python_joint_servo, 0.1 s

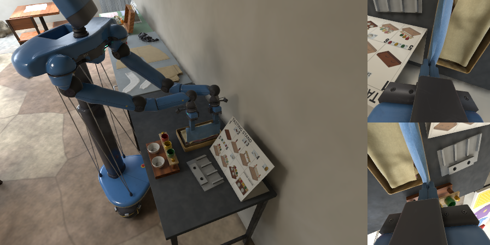R joints -38 54 41 -17 -98 -7, 612 116 1000, 13 -25 -96, 66 -70 28, 5. L joints 6 49 51 13 -90 -141, 736 235 999, 19 -20 -96, -66 70 -27, 5. Torso joints 742. Base. Camera 1009 -838 2015, -32 66 -68, 91 41 -3
right.servo_j([-0.659, 0.941, 0.723, -0.290, -1.709, -0.124])
right.gripper.move(0.005)
left.servo_j([0.103, 0.857, 0.886, 0.221, -1.574, -2.463])
left.gripper.move(0.005)
torso.move(0.742)
base.move(0.000, 0.000, 0.000)

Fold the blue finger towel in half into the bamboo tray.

right.servo_j([-0.659, 0.938, 0.726, -0.290, -1.713, -0.125])
right.gripper.move(0.004)
left.servo_j([0.103, 0.854, 0.894, 0.219, -1.575, -2.462])
